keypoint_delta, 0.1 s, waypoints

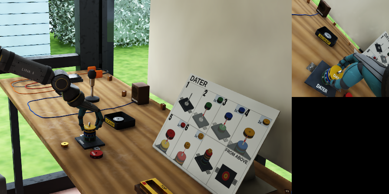R -181 596 1369, 0 100 0, 93 0 38, 36, tips 13 13 104, 20 62 105, 5 62 105. Base. Camera 1459, 1 33 94, 100 -4 0

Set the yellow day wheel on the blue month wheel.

R499506498515500507489499496t500503500i500498500m500498500 B500500500
